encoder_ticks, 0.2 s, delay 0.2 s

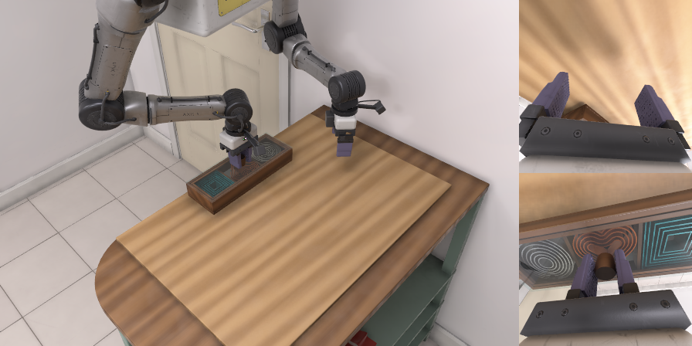R joints -33 10 -49 111 -19 -82 58, 50 -27 80, 0 0 -100, -15 -99 0, 27. L joints -17 15 -24 114 6 -93 63, 256 171 107, 0 0 -100, 59 -81 0, 94. Torso joints 613. Base. Camera 720 -802 928, -46 59 -66, 81 59 -3
1667,2162,1493,3314,1835,1118,2710,27,1860,2215,1780,3349,2116,988,2768,94,613,0,0,2048

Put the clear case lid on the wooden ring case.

1669,2162,1494,3308,1836,1122,2711,42,1860,2215,1780,3349,2116,987,2768,94,613,0,0,2048
